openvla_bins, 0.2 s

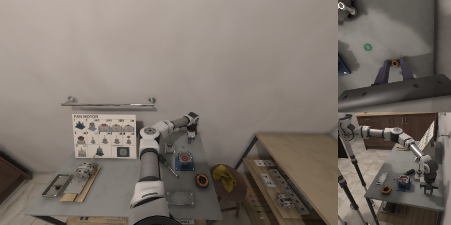R 157 217 878, 0 81 59, 3 -59 81, 28. Base. Camera 707, 0 -81 -58

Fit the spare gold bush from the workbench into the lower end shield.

128 128 128 128 128 128 46 128 128 128
